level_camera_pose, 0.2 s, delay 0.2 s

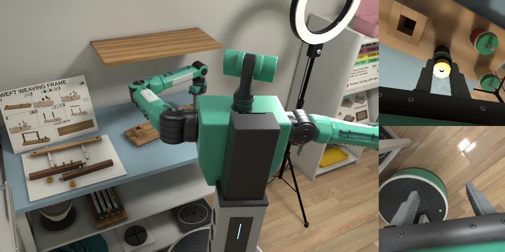R 581 1145 1413, 0 100 0, 100 0 -9, 76. L 98 1048 1701, 0 100 0, 57 0 82, 25. Base. Camera 1151, 3 58 81, 100 -5 0
R645786603500600500600500491076 L525762675500600500557500582025 B500500500

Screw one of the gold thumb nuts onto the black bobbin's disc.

L525762675501600500600499509000
